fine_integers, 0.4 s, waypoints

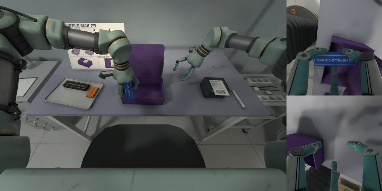R 597 -231 848, 0 42 -91, -50 -79 -36, 74, tips 0 -45 147, 39 23 146, -39 22 147. L 455 87 864, 0 1 -100, 73 69 1, 50, tips 0 32 146, 27 -14 145, -32 -18 147. Base. Head 0 53. Camera 100 -1 1290, 60 0 -80, 0 -100 0
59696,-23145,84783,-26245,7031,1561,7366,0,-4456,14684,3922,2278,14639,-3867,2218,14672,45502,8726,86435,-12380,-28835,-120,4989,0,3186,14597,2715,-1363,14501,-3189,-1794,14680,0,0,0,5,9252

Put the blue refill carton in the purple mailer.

59711,-23183,84769,-26244,7033,1569,7391,0,-4394,14691,3896,2259,14675,-3838,2207,14677,49302,822,86150,-15088,-27591,-76,3498,0,2586,14433,1930,-1394,14302,-1949,-942,14279,6,2,3,-1,9249
